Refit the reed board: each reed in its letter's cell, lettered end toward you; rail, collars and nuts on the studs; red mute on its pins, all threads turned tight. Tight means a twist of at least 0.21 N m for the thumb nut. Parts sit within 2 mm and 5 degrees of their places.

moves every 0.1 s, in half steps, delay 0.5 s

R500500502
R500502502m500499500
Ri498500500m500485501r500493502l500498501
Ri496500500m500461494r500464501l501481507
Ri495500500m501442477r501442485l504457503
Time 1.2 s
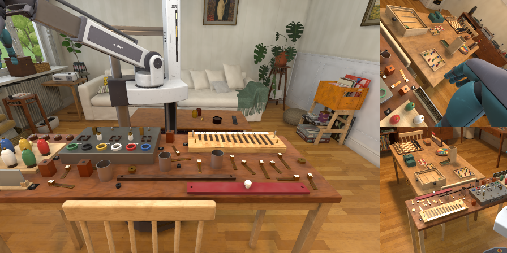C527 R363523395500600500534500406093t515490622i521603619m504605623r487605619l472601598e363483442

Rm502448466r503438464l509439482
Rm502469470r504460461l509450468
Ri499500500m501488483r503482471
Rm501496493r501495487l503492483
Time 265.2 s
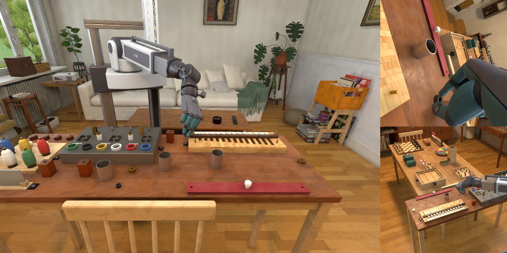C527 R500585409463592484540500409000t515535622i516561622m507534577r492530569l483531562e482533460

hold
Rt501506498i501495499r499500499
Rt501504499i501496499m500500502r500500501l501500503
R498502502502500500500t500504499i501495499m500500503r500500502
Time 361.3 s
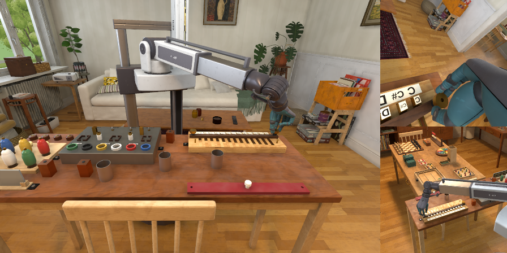C527 R595592431500600501586500551022t515528622i524563623m506566623r492531578l482532570e554538434

R498500502498600500500r500499496l500499496
R498500502498602500500
R498498500498608502500t503522491i498486496r500499496l500500497
R498498500498614504500r500499496
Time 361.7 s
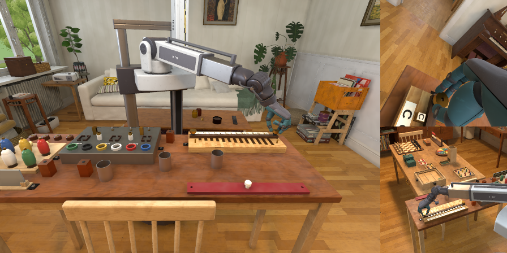C527 R596593431500600502595501470018t515531621i525562622m506565622r492530573l483531565e547537454

R498500500498616504500
R498498500500616502500t501522491r500500497l500501499
R498498500500616502500
R496500502500616502500
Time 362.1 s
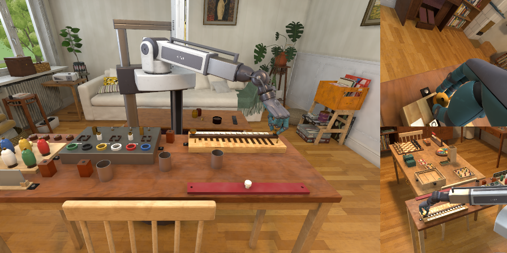C527 R596593431501600502549501413019t515531621i524563623m506566622r492529569l483530560e555538469

R496500502500616502500r500501498
R496498502502600502500
R496498502502558502500
hold
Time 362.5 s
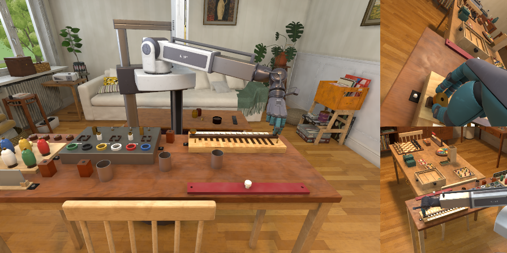C527 R596593430501600501467501405018t516531621i524563623m506565622r492528566l483530557e576538472

R498498504500502500500
hold
hold
Rt500515495i498491498m500492497
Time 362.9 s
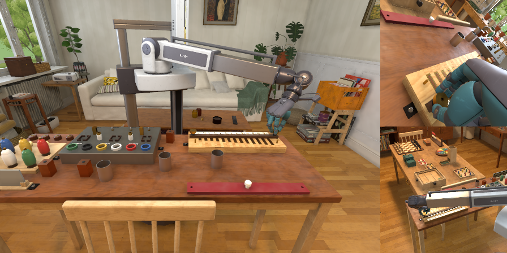C527 R596593430501600500408501460018t516530621i524562623m506565622r492529564l483531557e595538459

R498498504500496500500t500504499i500498499m500498499
R498498504500486500500t500499500i500501500m500501500r500499500
R498498504500470500500r500499500
R498500504500438500500t499499500m500501500r500500499
R498500502500406498500i499500500r500501500
R498500502498392498500t499496500i500503500m500504500
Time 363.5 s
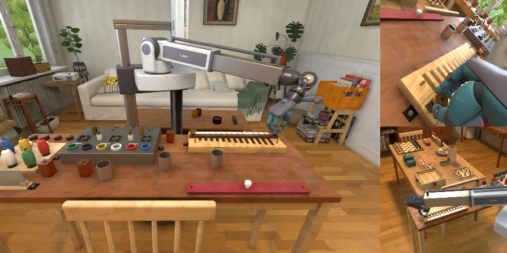C527 R596593430500600500405500468019t516530621i524562623m506565622r492529564l483531557e596538457

R500500504498388500500t499494500i500507500m500505500r499501504l500499504
R500500504498386500500t499494500i500507500r499501507l500500504
R498498504498388498500t500497500i499504500r499500505l499501507
R496498504498388498500m501501500r500500503l500500505
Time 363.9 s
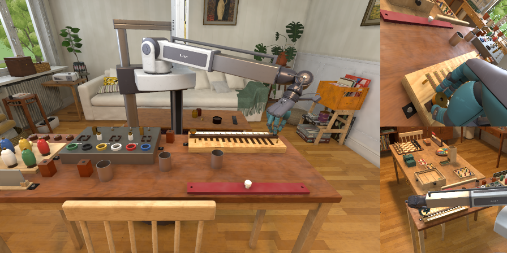C527 R596593430500600501415500447022t516529622i525565623m506567623r492528565l483531557e593538462

R496498504498388498500t500501500r500501503l500500507
R496498502498392496500r500501503
R496498502498394496500r500501503l500500505
R496498500498396496500r500501503l500501502
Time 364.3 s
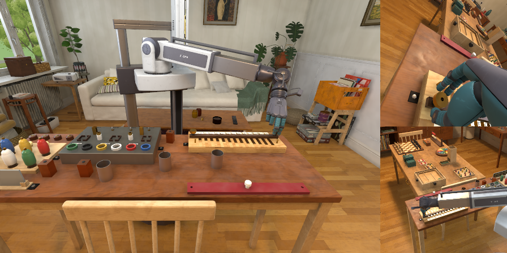C527 R596593430500600501479501402033t515523622i524571623m506571623r492529568l483531559e574538472

R496498500498396498500r500501503l500501502
R496498500498394498500l500501502
R498498500500390496500l500501502
R498498498500390496500
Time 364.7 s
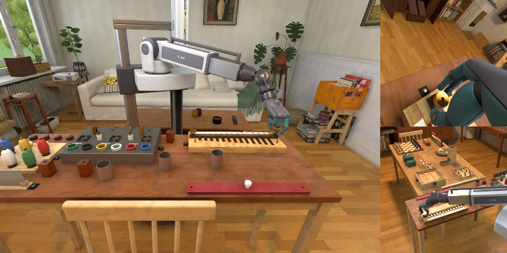C527 R596593431499600501556502417034t515523622i524572623m507572623r492530574l482531566e555538468

R496498498500390498500
R496498500500388498500
R498500498502390498500t500501500i500499500m500499500
R498500498502402500500t500504500i500496500m500496500
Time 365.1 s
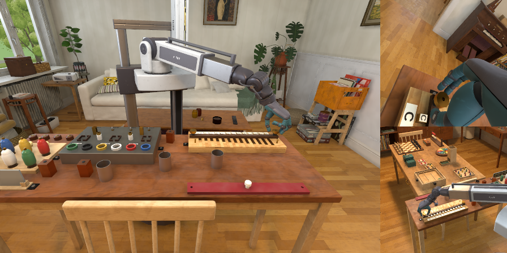C527 R595593431499600500598501480034t515523622i524572623m507572623r492531577l482532569e547538453

R498500498500418500500t500505500i500495500m500495500
R498500500500444500500i500495500m500495500
R498500500500470500500t500504500i500495500m500495500
R498500502500488500500t500504500i500495500m500495500
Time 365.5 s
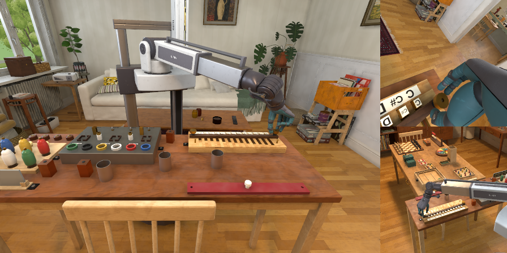C527 R595593431500600499582500557034t515523622i524572623m507572623r492532578l482532570e554538433

R498500502500496500500t500499500i500495500m499500500
Ri500495499m500501500
R498500500500502500500t500501500i500499500m500499500
R498500500500514500500t500509498i499497500m500495499r500499499l501500500
